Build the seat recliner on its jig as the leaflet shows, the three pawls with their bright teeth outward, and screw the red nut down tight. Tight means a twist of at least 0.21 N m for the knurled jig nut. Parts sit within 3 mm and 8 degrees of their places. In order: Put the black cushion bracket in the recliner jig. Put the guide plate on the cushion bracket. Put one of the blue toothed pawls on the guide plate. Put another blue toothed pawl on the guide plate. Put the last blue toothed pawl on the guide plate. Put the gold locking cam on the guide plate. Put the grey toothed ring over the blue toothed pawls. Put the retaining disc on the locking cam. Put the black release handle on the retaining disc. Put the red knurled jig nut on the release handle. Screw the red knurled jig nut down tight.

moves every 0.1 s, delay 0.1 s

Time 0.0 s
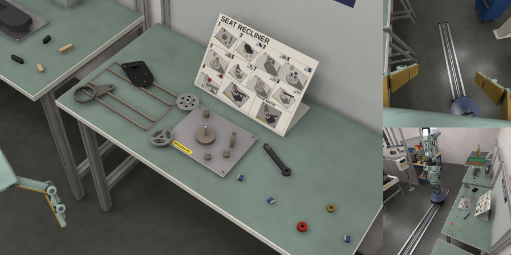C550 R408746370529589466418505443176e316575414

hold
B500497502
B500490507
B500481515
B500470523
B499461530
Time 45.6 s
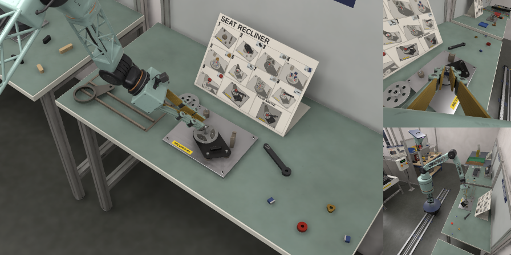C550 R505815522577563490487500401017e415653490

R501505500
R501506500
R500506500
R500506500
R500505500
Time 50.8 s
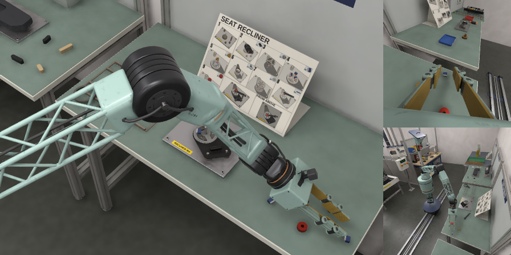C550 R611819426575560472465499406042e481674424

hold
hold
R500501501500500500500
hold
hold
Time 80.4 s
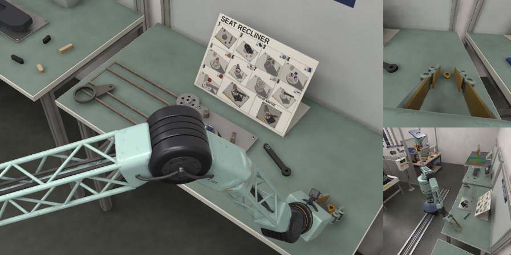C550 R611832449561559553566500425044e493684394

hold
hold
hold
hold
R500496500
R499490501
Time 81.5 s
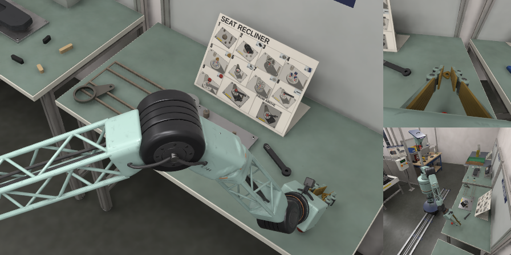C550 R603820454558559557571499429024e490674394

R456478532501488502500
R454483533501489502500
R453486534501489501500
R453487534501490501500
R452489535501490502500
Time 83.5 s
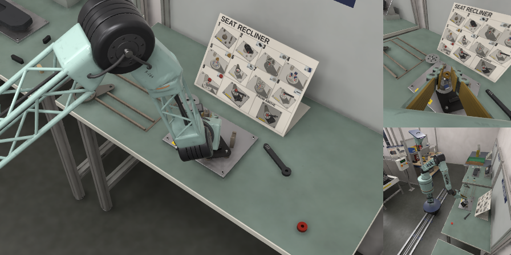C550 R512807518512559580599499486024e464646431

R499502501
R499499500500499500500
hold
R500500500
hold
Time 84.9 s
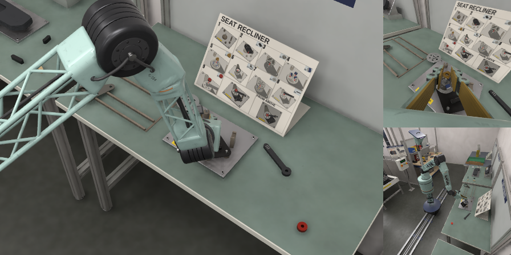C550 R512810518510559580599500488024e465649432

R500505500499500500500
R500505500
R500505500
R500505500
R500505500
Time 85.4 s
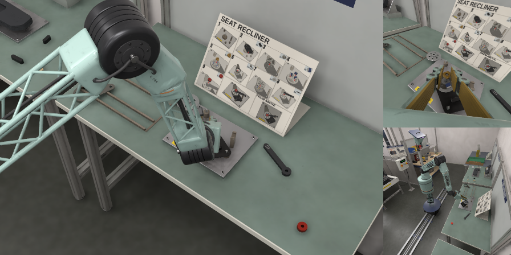C550 R512812518510560580599500488024e466651432

R500503500
R500502501
hold
R499500500
R499499499
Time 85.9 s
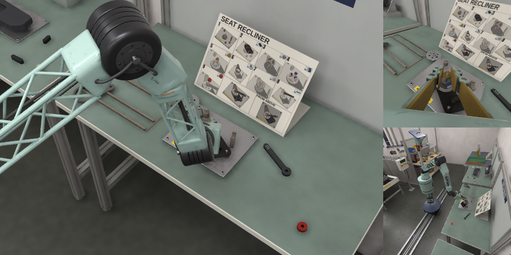C550 R512814519510560580599500488024e467652433

R500500498
R501501499
R502501500
R501502500
R500504501
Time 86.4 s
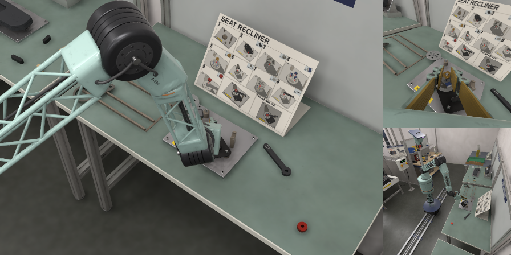C550 R512814518510560580599500488024e467652433

R499504500
R500505500
R500505500
R500505500
R500505500
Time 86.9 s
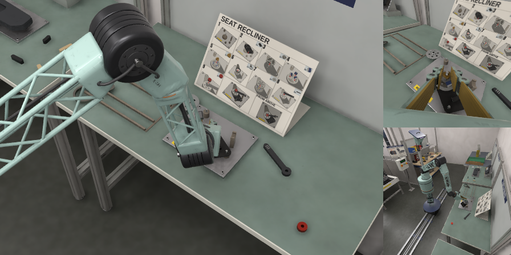C550 R512816518510560580599500488024e468654433

R500505500
R500505500
R500505500
R500505500
R500505500
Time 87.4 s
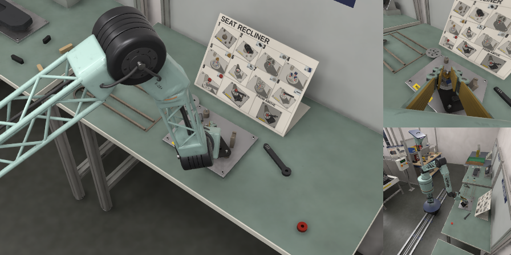C550 R512819518510560580599500488024e469656434

R500505500
R500505500
R500504500
hold
hold
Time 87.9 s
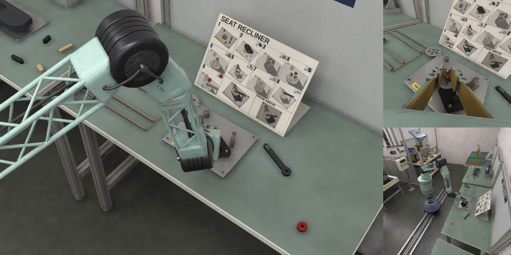C550 R512821519510560580599500488024e470659434

hold
hold
R500500500500499500510
R500500500500499500509
hold
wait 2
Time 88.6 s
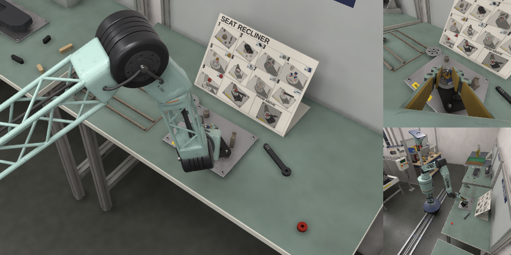C550 R512821518509560580599500489034e470659434

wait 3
R500494500
R500487500500500500540
R498479501500497498540
R495475503499491496540
R489479505497482492540
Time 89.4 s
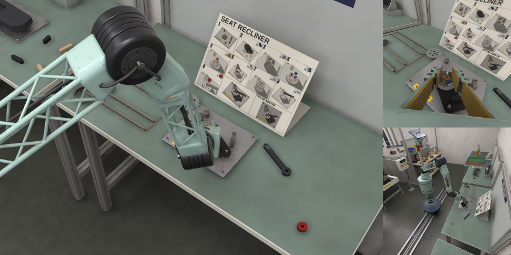C550 R512816518509559580599499490034e468655433

R484486507496474489540
R479493509495469486540
R476497510495467485534
R472498511494466485500
R471499511494465485500
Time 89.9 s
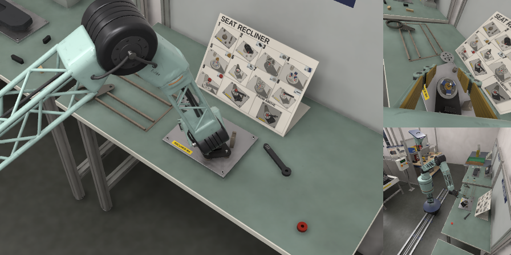C550 R503809522488565575591478534079e465649434

R470499511493465485500
R468499512493466485500
R466500514493466485500
R465500514493466486500
R465501514492466486500
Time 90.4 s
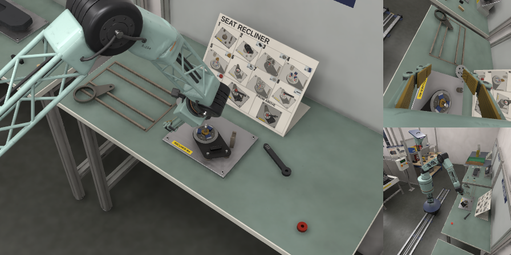C550 R486809528468579552545464582107e456646446

R465501514492466486500
R464501515492466486500
R463501514491466486500
R463501515491465486500
R462502515491465486500
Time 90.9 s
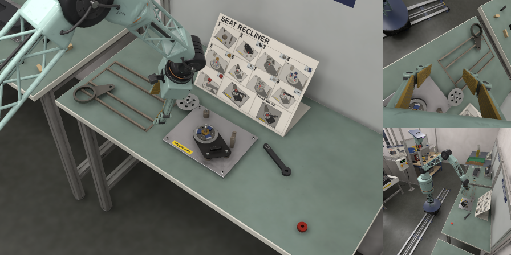C550 R468809535467592521480472594107e439643463

R463503515491466487500
R463502515491466487500
R463502516491465487500
R462503516490465487500
R463503515490465487500
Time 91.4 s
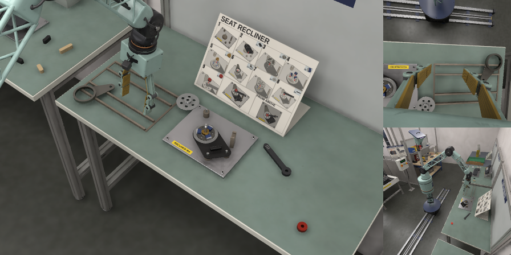C550 R449810543486599493424494564107e415641482

R463503515490465488500
R463503515490465488500
R464504515490466488500
R464504514490466488500
R465503514490465488500
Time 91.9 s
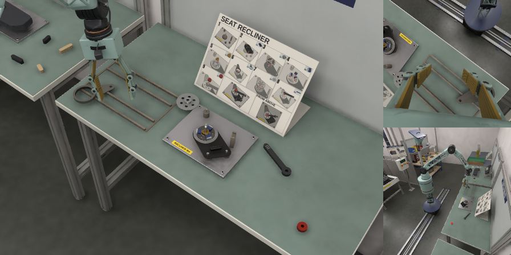C550 R430812550517596477402519505107e388642496

R465503514490465488500
R466503514489466488500
R467504514489466488500
R468504514489466489500
R469504512489465489500
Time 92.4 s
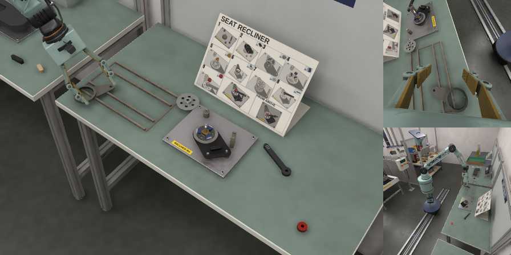C550 R413813558549585482424532443107e361645506

R471504512489466489500
R472505512489466489500
R473505512488466490500
R475505511488466490500
R477505510488466491500
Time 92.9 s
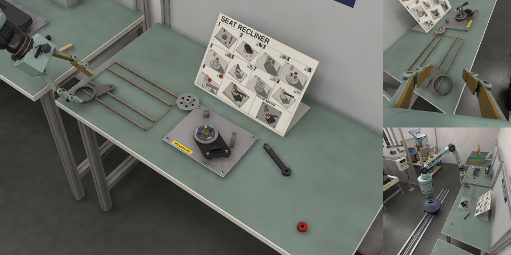C550 R398815564569572504480524405107e339648509

R479505509489467492500
R482505507490470493500
R487505505492477495500
R492503503495485497500
R496501501498493499500
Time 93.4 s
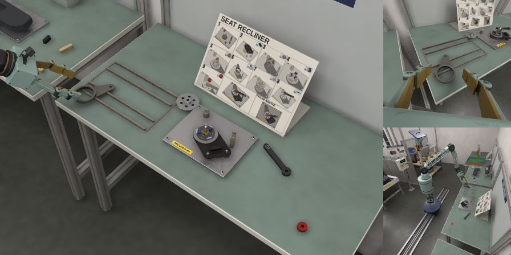C550 R388818569570565529536504407107e331650510

hold
hold
hold
R500500500500500500500
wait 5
R502503501
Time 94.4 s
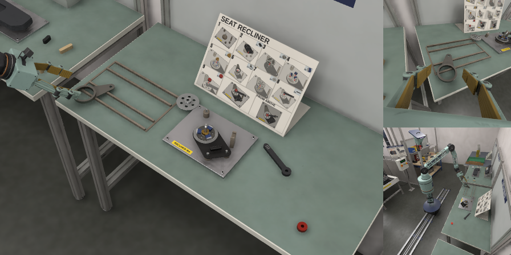C550 R387818569569565532541502409107e330650510

R505507502
R509512503499501500500
R512516504
R513518505
R513518504500500499500
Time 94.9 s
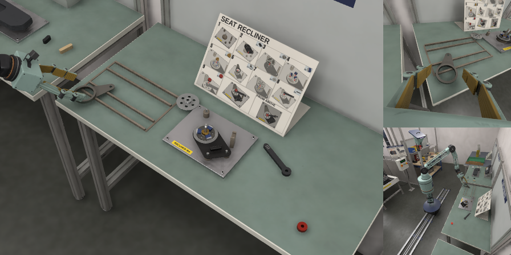C550 R391824571569565531540500408107e333654512

R509515503
R506511503500500500500
R504507502
R503504501
R501502501
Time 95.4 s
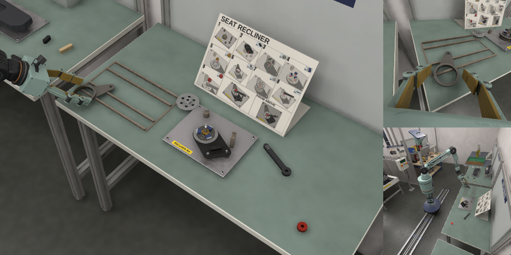C550 R395830572570565530540500408107e336661516

hold
hold
R501500500500500500467
hold
R500500500
hold
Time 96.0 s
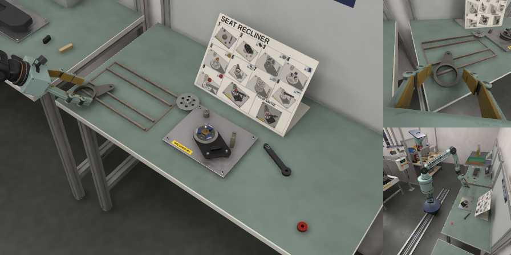C550 R395831572570565530540500408103e337661516

hold
hold
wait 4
R500496500
R501491499501501500500
R504484498503506501500
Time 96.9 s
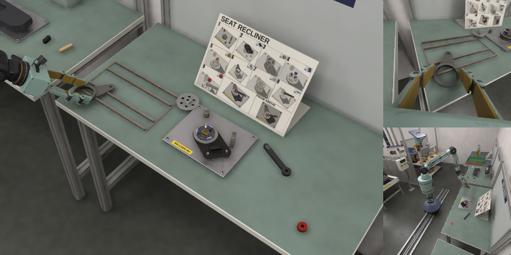C550 R395830572570565530540500408085e336661516

R507481497505513503500
R511481495508522505500
R516483493512529507500
R519486490513532508500
R522488489514533509500
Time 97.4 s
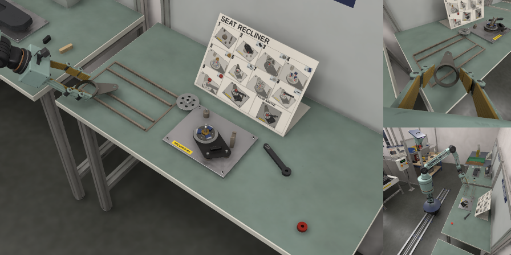C550 R399821570572568517511514402085e339654513

R523488488514534509500
R525489488514534509500
R527490488513533509500
R528491487513533509500
R530491486513534510500
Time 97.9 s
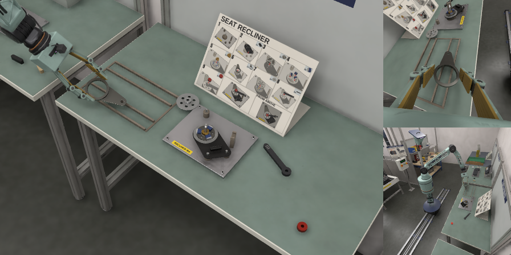C550 R412816564562578493450533420085e353649509

R530492485513534510500
R531492485512534510500
R532493485512534510500
R533493485511534511500
R534493485512535511500
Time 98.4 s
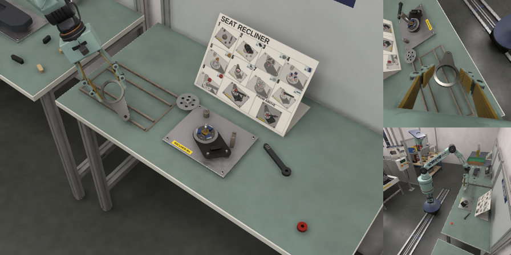C550 R428812556538590480409532474085e376644502

R535493484511535511500
R535494484511535511500
R535495484510534511500
R536495483510535511500
R536494483510535511500
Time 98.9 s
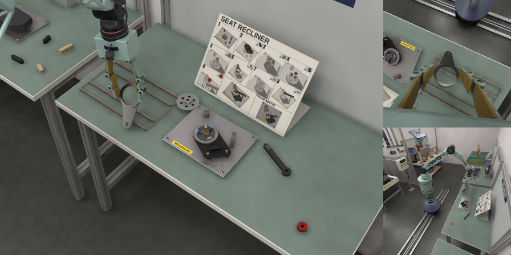C550 R445809548507599484409513539085e402640489

R536495483510535511500
R536495483510535512500
R536496484509534512500
R537496484509535512500
R537497484509535512500
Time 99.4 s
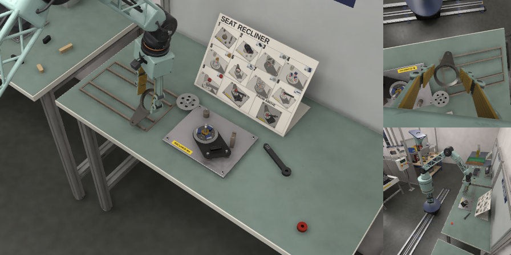C550 R464807540482598505451487586085e426639473

R536497483509535513500
R536497483509534514500
R535498484508534514500
R534499484508535514500
R533499485508535514500
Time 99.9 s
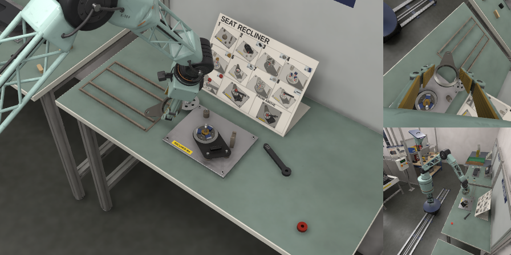C550 R482806532471590534516470594085e445641455

R532500485508534514500
R531501486507533515500
R529501486507534516500
R528501487507534515500
R526501487507534515500
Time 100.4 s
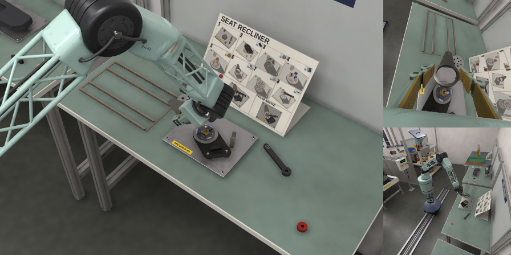C550 R499806525479577561575473561085e458644439

R523502489506533516500
R521504490506532516500
R516508491505528514500
R511513493503522510500
R506518496502513506500
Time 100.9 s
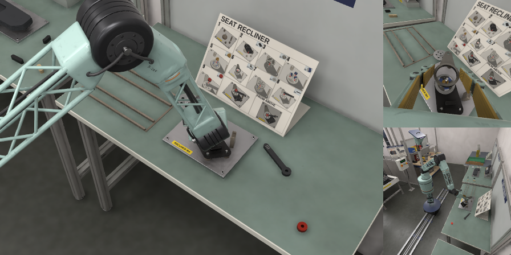C550 R511808520499566575600494506085e464647432

R502520499500505503500
R500517500500501501500
R499511500
hold
R499500499
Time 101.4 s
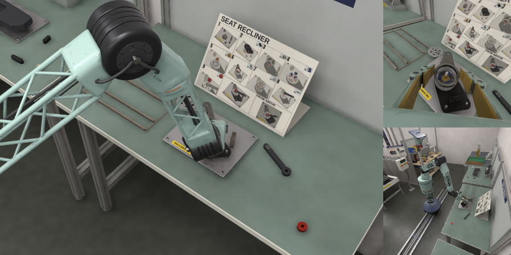C550 R513816519504565576600500494085e467653434

hold
R500500500
hold
hold
hold
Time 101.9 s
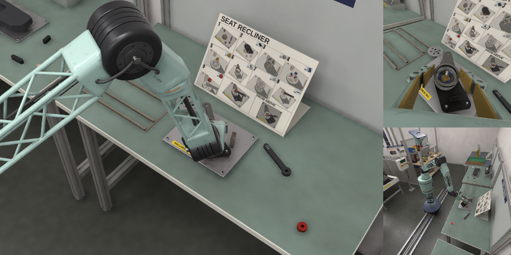C550 R513817519504565576600500494085e467653434

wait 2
R500500500
R500503500
R500505500
R500505500
R500505500
R500505500
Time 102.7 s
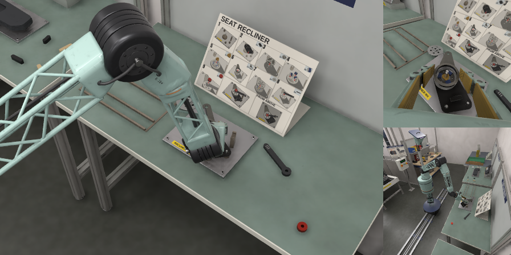C550 R513819519504565576600500494085e468655434

R500505500
R499505499
R500505499500500499500
R500505500
R500505500
